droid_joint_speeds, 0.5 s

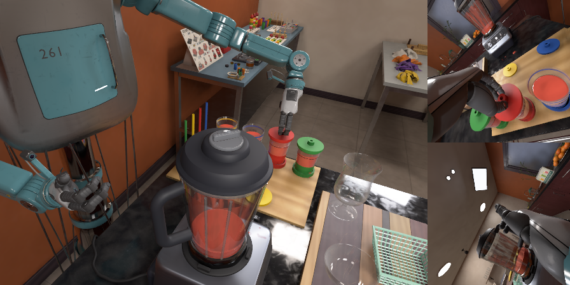R joints -15 13 -24 98 19 39 90, 383 -105 298, 46 73 51, 82 -57 8, 0, tips 65 95 80, 23 80 105, 5 84 111. L joints 42 53 -37 41 103 -75 -92, 445 501 147, 0 0 -100, -50 87 0, 13, tips 15 -33 124, 21 -62 125, 4 -59 124. Torso joints 570. Base. Camera 793 -310 651, -51 65 -56, 76 64 5

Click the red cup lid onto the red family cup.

[0.00, 0.00, 0.00, 0.00, 0.00, 0.00, 0.00, 1.00, 0.000, 0.000, 0.000, 0.000, 0.000, 0.000, 0.000, 0.000, 0.000, 0.02, -0.06, 0.00, -0.11, -0.01, 0.00, -0.07, 1.00, 0.000, 0.000, 0.000, 0.000, 0.000, 0.000, 0.000, 0.000, 0.000, 0.000, 0.000, 0.000, 0.000]
